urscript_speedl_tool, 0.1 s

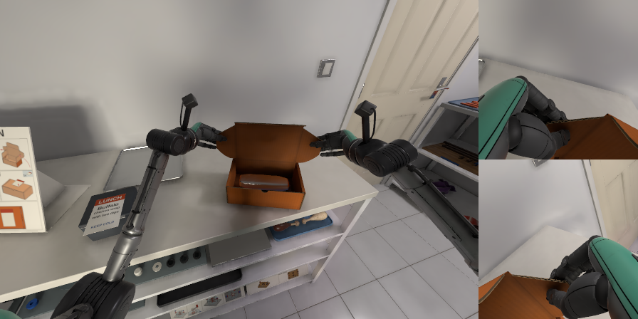R 236 290 465, -61 51 60, 70 0 71, 0, tips 15 38 124, 22 51 125, 4 53 124, -13 54 122, -27 49 110. L -60 289 505, 76 51 40, 47 -2 -88, 0, tips 15 -38 124, 22 -50 126, 4 -52 126, -12 -55 121, -27 -49 110. Base. Head 9 33. Camera 1369, -1 60 80, 100 1 0

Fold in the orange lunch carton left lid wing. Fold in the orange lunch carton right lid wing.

speedl(in_tool([0.002, -0.051, 0.003, -0.56, -0.01, 0.30]), a=5) # right
rq_move(255) # right
set_thumb([0.000, 0.000, 0.000]) # right
set_index([0.000, 0.000, 0.000]) # right
set_middle([0.000, 0.000, 0.000]) # right
set_ring([0.004, 0.007, 0.011]) # right
set_little([0.000, 0.000, 0.000]) # right
speedl(in_tool([0.002, 0.055, 0.007, 0.63, 0.00, -0.35]), a=5) # left
rq_move(255) # left
set_thumb([0.000, 0.000, 0.000]) # left
set_index([0.000, 0.000, 0.000]) # left
set_middle([0.000, 0.000, 0.000]) # left
set_ring([0.000, 0.000, 0.000]) # left
set_little([0.000, 0.000, 0.000]) # left
set_base([0.000, 0.000, 0.00])
set_head([0.00, 0.00])
